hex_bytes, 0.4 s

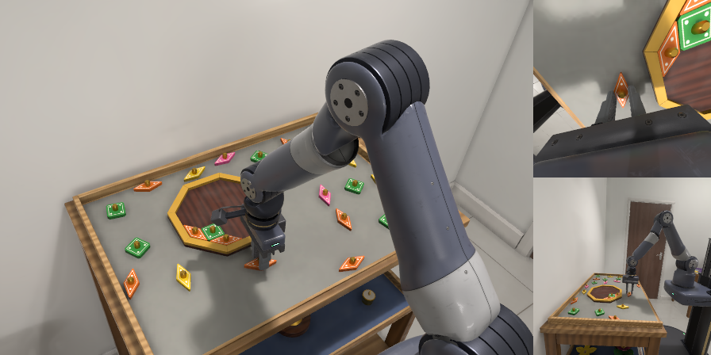R 21 801 627, 0 100 0, -43 0 90, 24. Base. Camera 831, 3 67 74, 100 -4 0

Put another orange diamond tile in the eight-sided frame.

7FD7FF809800800800ED6800800800
